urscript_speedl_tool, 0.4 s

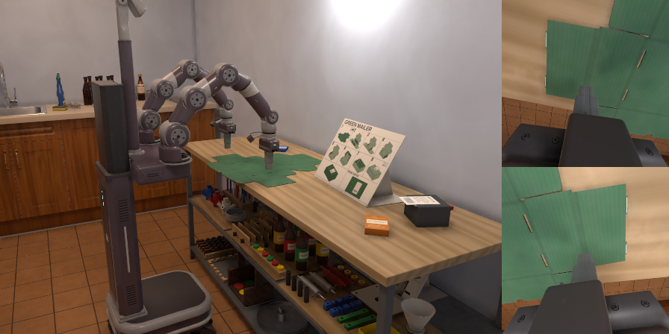R 76 532 1849, -1 100 0, 49 0 -87, 0. L -128 529 2224, 1 100 1, 49 0 -87, 0. Base. Camera 602, 0 28 96, 100 1 0

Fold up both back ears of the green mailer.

speedl(in_tool([0.078, 0.000, 0.007, 0.00, 0.09, 0.02]), a=5) # right
rq_move(255) # right
speedl(in_tool([0.077, -0.002, 0.009, 0.01, 0.08, 0.00]), a=5) # left
rq_move(255) # left
set_base([0.000, 0.000, 0.000])
